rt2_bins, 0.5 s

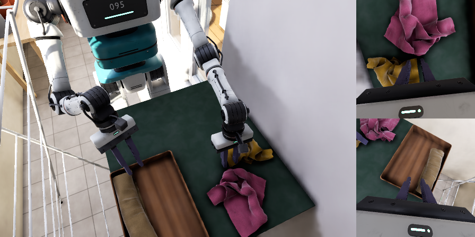R 573 -122 111, 46 11 -88, 33 -94 5, 34. L 651 209 18, 18 2 -98, -5 -100 -3, 33. Base. Camera 896 -75 784, -54 19 -82, 38 92 -3

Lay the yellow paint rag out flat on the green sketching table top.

0 128 128 128 128 128 128 188 128 129 125 128 128 128 207 128 128 128
